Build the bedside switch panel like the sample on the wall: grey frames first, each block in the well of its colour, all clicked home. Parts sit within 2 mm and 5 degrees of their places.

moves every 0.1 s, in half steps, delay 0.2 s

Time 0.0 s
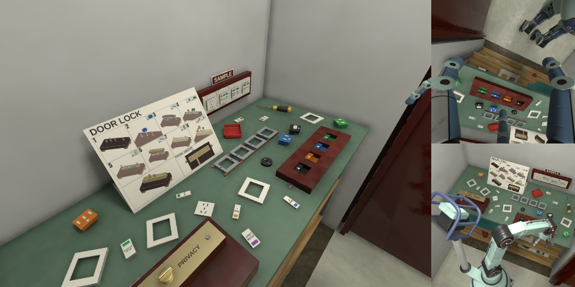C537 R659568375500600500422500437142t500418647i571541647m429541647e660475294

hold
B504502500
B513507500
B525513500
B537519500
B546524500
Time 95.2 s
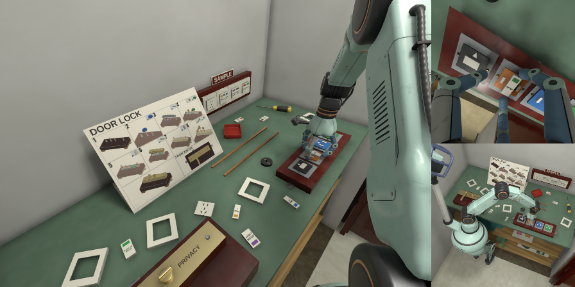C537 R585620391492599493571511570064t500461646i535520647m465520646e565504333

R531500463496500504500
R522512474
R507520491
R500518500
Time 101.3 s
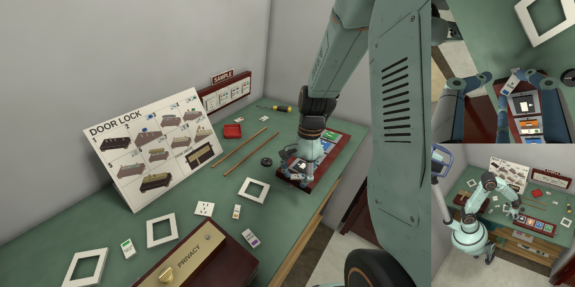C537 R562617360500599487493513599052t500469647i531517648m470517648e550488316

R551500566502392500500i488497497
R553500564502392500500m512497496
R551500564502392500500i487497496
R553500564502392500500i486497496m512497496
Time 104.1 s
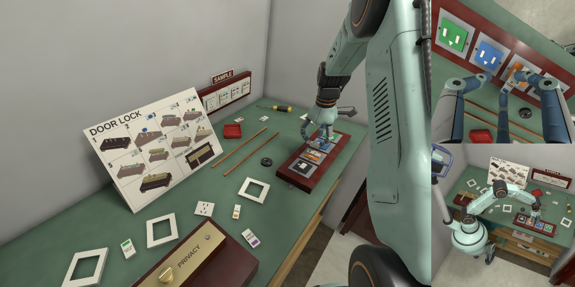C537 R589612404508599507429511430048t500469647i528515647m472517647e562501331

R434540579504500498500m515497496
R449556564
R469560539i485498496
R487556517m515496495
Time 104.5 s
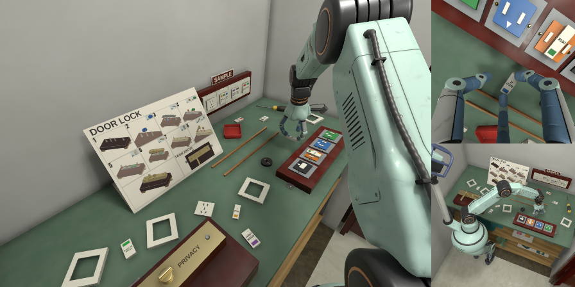C537 R575619421510599509429513430047t500469647i528515647m472517647e556512340

R496538504
R500520500
Rm516496495
hold
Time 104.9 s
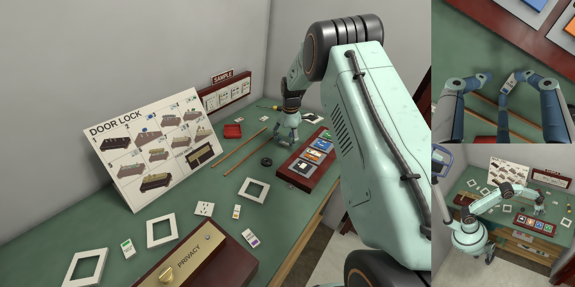C537 R572629425510599509429514430047t500469647i528515647m472516647e555522346

hold
R500500500i484499495m516497494
Rt500494500i489502496m511500495
Rt500490500i494504497m506503496
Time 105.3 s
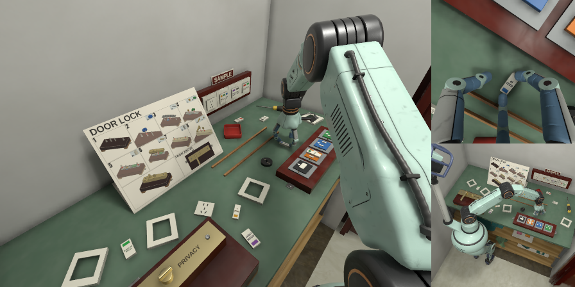C537 R572629425510599509429514431047t500469647i528516647m472515647e555522346

Ri495504497m505504497
Ri497503498m504504498
Ri498502498m502503498
Ri498501499m501502499
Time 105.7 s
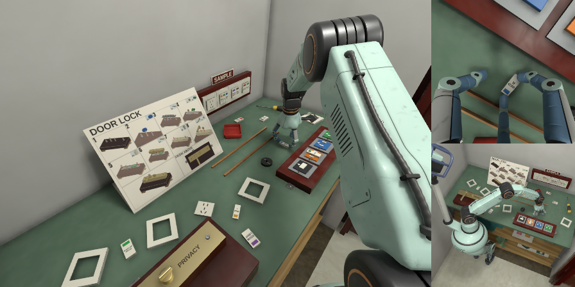C537 R572629425510599509429514431057t500460647i528521646m472519645e555522346

Ri499501499m499501500
Ri500501500m498501501
Ri501501500m497501501
Ri505498502m495500502
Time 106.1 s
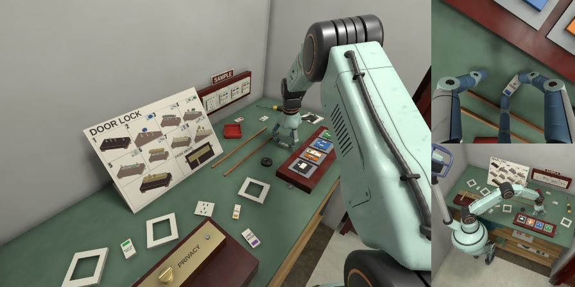C537 R572629425510599509429514431059t500459647i528523645m471521644e555522346

Ri506498502m495499502
R500498500i505498501m496499501
R500490500i503499500
R500478500
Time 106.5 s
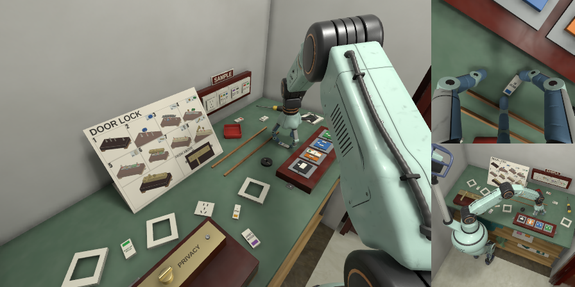C537 R572629425510599509429514430064t500459647i533521647m466521647e555522346

R500456500
R500444500
R502456502
R504478502500502500500
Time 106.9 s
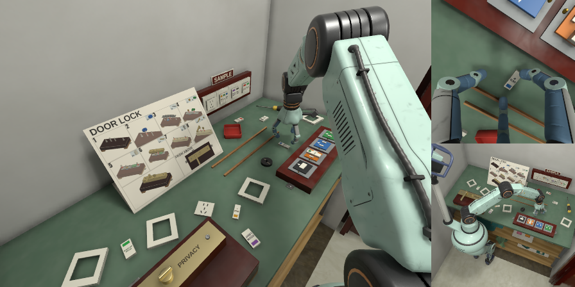C537 R572622425510599510429514431066t500459647i535520646m465521647e555519345

R504500502
R502518502
R502538502
R502548502
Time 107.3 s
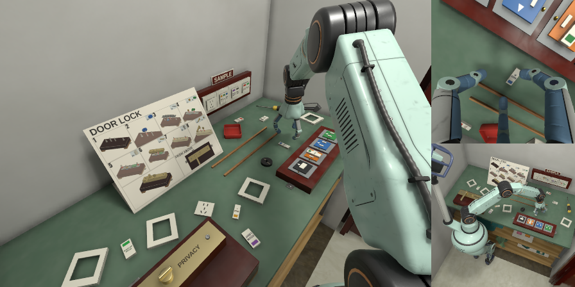C537 R573619426510599510429514431066t500459647i535520646m465521647e555517343

R500534500
R500510500
hold
R500500500
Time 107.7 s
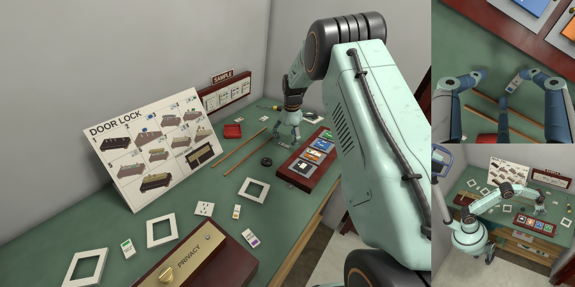C537 R573626426510599509429514431066t500459647i535520646m465521647e555521346

hold
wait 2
R496504496500504500500
R491510493500506500500
R494520494
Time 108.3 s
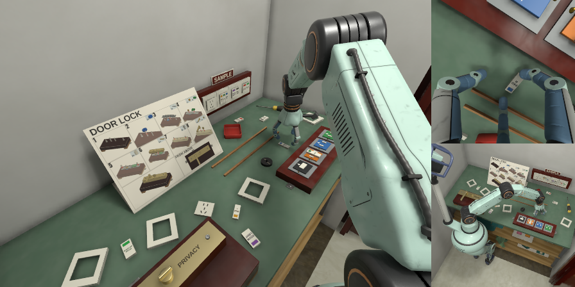C537 R573626426510599509429514431066t500459647i535520646m465521647e555521346

R496528496500502500500t500505500i495497500m504497500
R498526498i492495500
R500514500t500505500i496498500m504497500
Rt500505500i500501500m501499500
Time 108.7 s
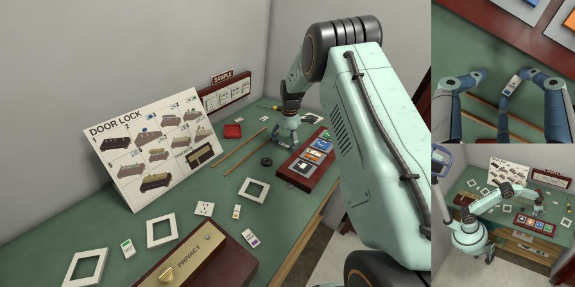C537 R572631424510599509427514433061t500462647i533519646m466520647e554522346

R502506500t500505500i501501500m500500501
Rt500502499i495498499m505498499
Rt500504498i491495498m509495498
Rt500505498i489494497m511494497
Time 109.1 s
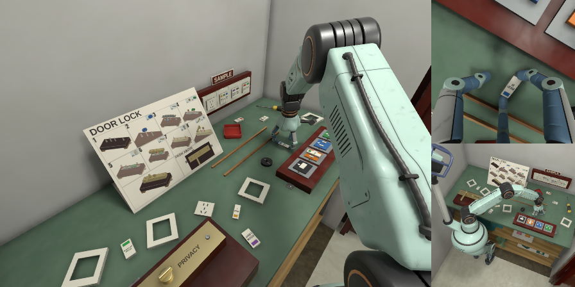C537 R571632425510599509427514433054t500468646i531517646m468519646e554523347

Rt500504499
Rm510496498
hold
R502500500m509497498
R502492500t500499500i491499498
R502478500i492499499m508498499
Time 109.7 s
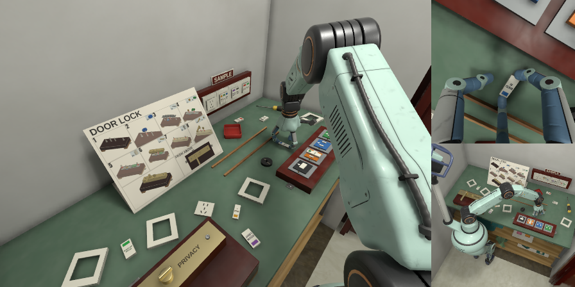C537 R572632425510599509427514433048t500472645i530513646m469516646e554523347

R504450496i492500499m508499499
R511432487t500499501m507499499
R529440466498498500500t500499500i493500498
R551462440498496502500t500499500
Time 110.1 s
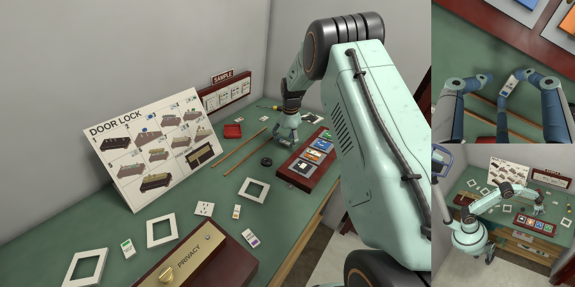C537 R572627424510599509427514434048t500472645i530513646m468515646e554520345

R570484420496496502500
R575494412496496502500
R566498423496498502500i493499499
R548500442496498500500
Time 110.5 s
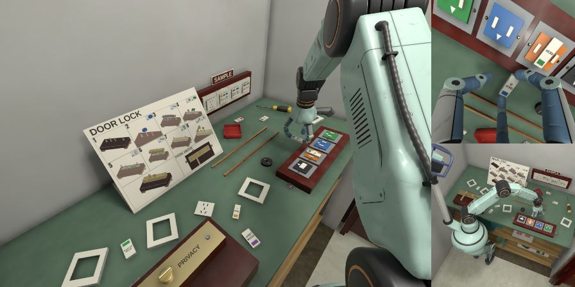C537 R582618412509599508428512432049t500470645i530514646m468515646e559508337

R528504468
R511506489
hold
R500502500
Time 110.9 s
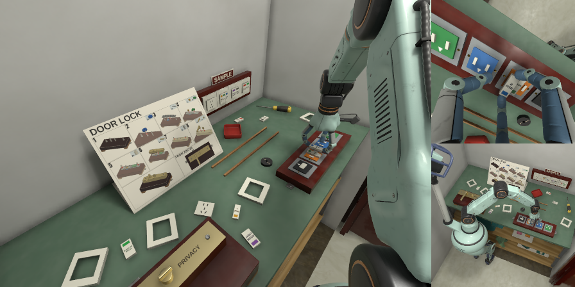C537 R593618399508599507429510430049t500470645i530514646m468515646e564502331

hold
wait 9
R500500502
R498500504
R498502504
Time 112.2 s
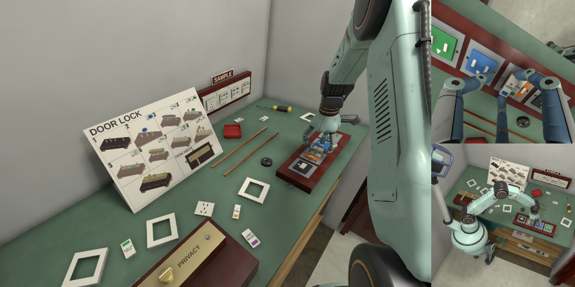C537 R593618399508599506429510430049t500470645i530514646m468515646e564502332

R500504504500502500500
R500508502
R500512500
R498510498
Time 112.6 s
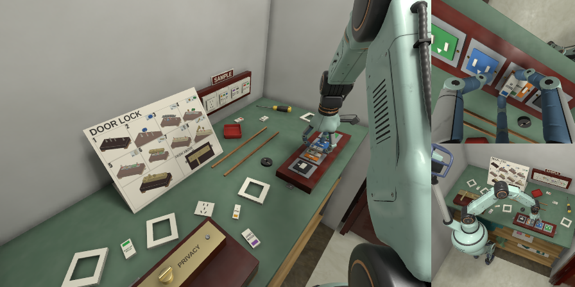C537 R593619400508599506429510431049t500470645i530514646m468515646e564503332

R498508496
R498506498
R500506498
R500504500
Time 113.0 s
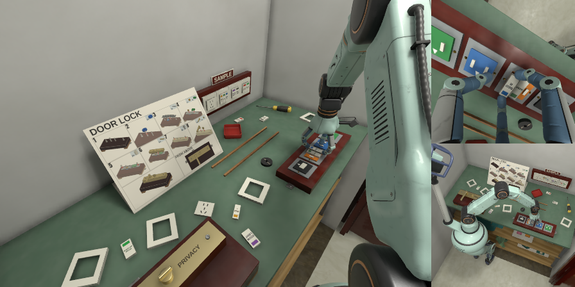C537 R593621400508599506428510431049t500470645i530514646m468515646e564504333

hold
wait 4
R502502502t500499501i494500499m505500499
R502504504t500495501i498502500m502502500
R502502504t500491501i502505500m498504500
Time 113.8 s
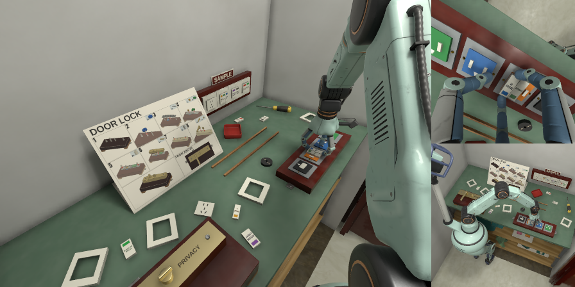C537 R593622399508599506428510431049t500470645i530514646m469515646e564504333

Rt500491501i504505500m497504501
R502500502i503505500m497504501
R502496502
R500490500i501501500m499501500
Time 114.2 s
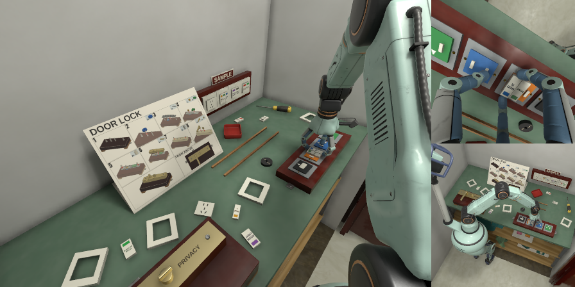C537 R593622400508599506428510431059t500462646i533518646m467518646e564505333

R500484498
R506484494
R513486489502500498500
R526494476504500498500
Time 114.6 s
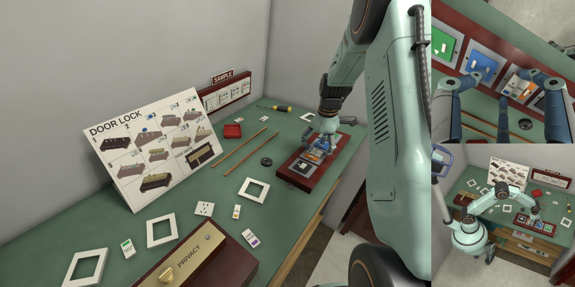C537 R594620400508599506428510431064t500460647i535520646m465520647e564504333

R534500467506500498500
R526510476
R509520491
R502520500
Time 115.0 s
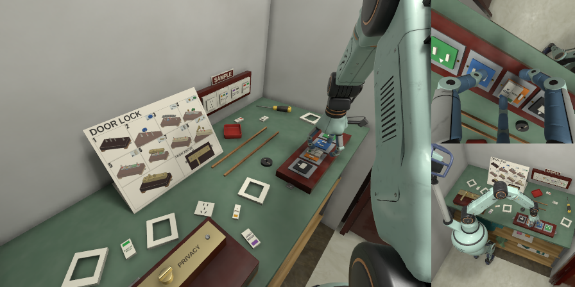C537 R599618395510599509429513431064t500460647i535520646m465520647e566500329

R502522500
Rm499500502
hold
hold
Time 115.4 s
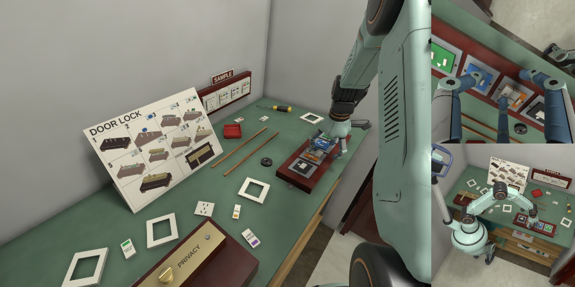C537 R599620394509599511429514431064t500460647i535520646m466520645e567501329

R504524500m499500503
R504528500m498501504
R504528500
Rm498501505
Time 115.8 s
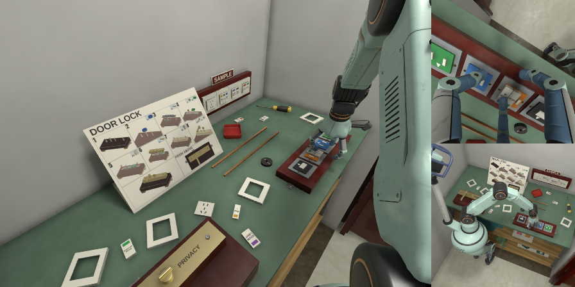C537 R600620394508599511429513431064t500460647i535520646m466520644e567501329

hold
hold
R504518500m497501505
R504508500t500499500i501500500m496502505
